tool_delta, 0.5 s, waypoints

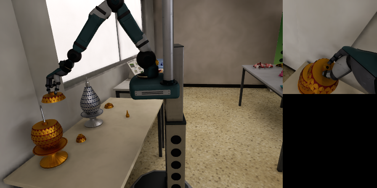R -512 264 936, -12 93 -35, -96 -2 28, 14, tips 15 26 125, 16 65 126, 7 45 63. Base. Camera 677, -2 31 95, 100 6 0

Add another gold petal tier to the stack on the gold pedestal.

R549539531502501495486t501516496i502484495 B500500500
